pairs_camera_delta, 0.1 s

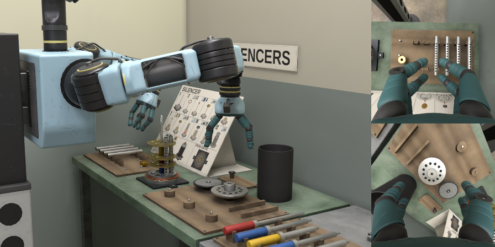R 125 53 1522, 0 98 19, -99 -3 17, 107, tips 19 -61 131, 19 62 131, -19 61 131, -19 -61 131. L -183 6 1997, -40 91 -8, -51 -15 85, 20, tips 19 18 131, 19 -18 131, -19 -18 131, -19 18 131. Base. Camera 502, 0 -98 -18

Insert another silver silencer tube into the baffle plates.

R: position x=+0 y=+0 z=+0 grip=-1 thumb thumb_x=+0 thumb_y=+0 thumb_z=+0 index index_x=+0 index_y=+0 index_z=+0 middle middle_x=+0 middle_y=+1 middle_z=+0 ring ring_x=+0 ring_y=+0 ring_z=+0 | L: position x=-3 y=+43 z=+19 rotation rx=+0.6 ry=+0.4 rz=+0.1 grip=-1 thumb thumb_x=+0 thumb_y=+0 thumb_z=+0 index index_x=+0 index_y=+0 index_z=+0 middle middle_x=+0 middle_y=+0 middle_z=+0 ring ring_x=+0 ring_y=+0 ring_z=+0 | base forward=+0 left=+0 turn_left=+0.0
